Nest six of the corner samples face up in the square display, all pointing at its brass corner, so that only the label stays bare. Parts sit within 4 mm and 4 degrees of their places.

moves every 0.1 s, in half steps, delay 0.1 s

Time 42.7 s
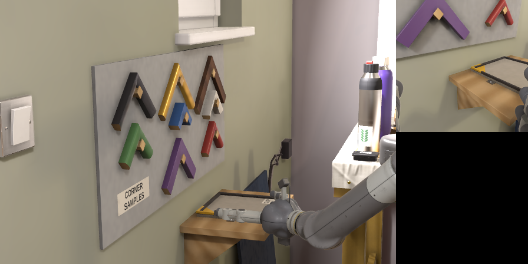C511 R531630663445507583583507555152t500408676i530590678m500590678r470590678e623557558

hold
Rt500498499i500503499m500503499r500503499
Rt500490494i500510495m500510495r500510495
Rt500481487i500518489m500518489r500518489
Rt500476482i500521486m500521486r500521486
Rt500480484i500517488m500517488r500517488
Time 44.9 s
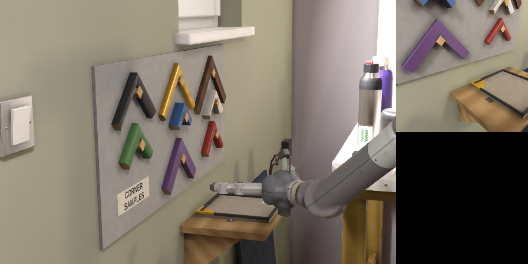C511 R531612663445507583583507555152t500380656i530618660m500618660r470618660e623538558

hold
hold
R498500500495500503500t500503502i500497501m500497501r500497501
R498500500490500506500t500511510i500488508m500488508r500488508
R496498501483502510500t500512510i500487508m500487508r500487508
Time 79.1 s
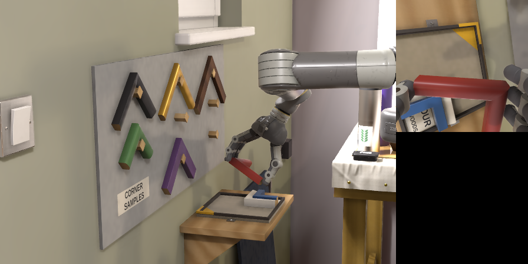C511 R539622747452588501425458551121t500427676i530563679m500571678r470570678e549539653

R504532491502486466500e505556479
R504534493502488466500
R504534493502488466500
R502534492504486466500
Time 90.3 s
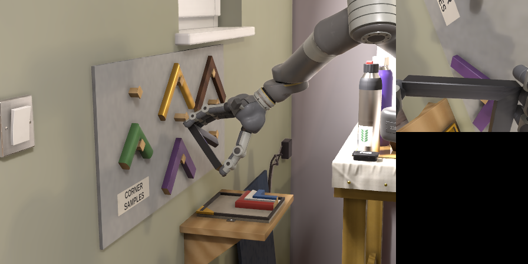C511 R507589677426567510450436558147t500414677i530576680m500585678r470584679e588503582

R539554584500488465500e420516581
R538554586502488467500m500488503e425528578
R537556583504488468500e433534578
R535556581502488467500e439540580
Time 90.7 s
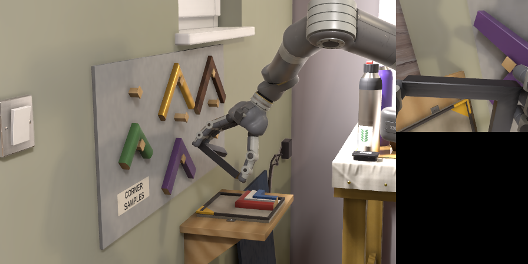C511 R517604698448585504428453551147t500414677i530576680m500584678r470584679e566508605

R535556583502488467500e444550577
R535558583504488468500e451558572
R535560581504488468500e458558576
R535560581502488467500e464562578
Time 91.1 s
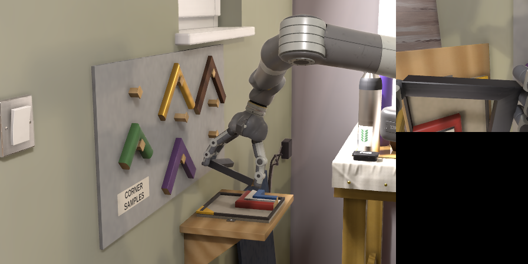C511 R526617716471596501414473543147t500414677i530576680m500584678r470584679e555520623

R534562580502490467500e470572571
R533564576503490470500
R530566569504490476500
R526562560502492482500
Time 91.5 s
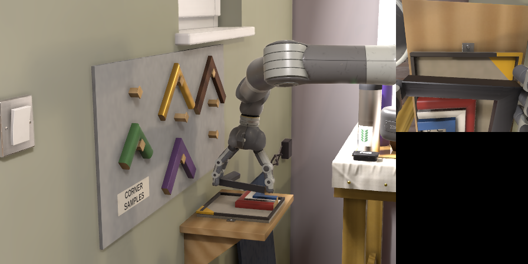C511 R534632733493600500407494535147t500414677i530576680m500584678r470584679e550535639

R517550539502496490500
R509536521e500536516
R504516507502500500500e501522504
Re500508500
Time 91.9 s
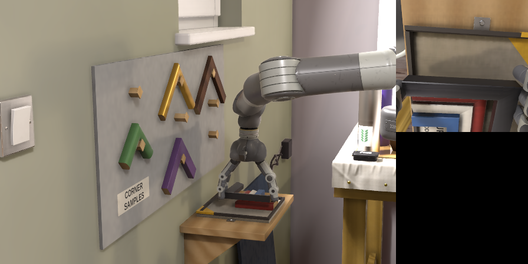C511 R536640739498600500406498533147t500414677i530576680m500584678r470584679e549542646

R500500498
hold
hold
hold
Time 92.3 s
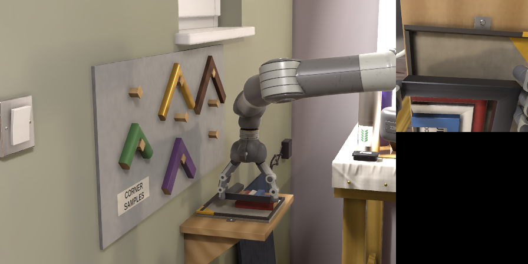C511 R537640739498600500406498533147t500414677i530576680m500584678r470584679e549543645

R498502501502500492500
R496508501503500486500
R496516499
R500520500500500498500
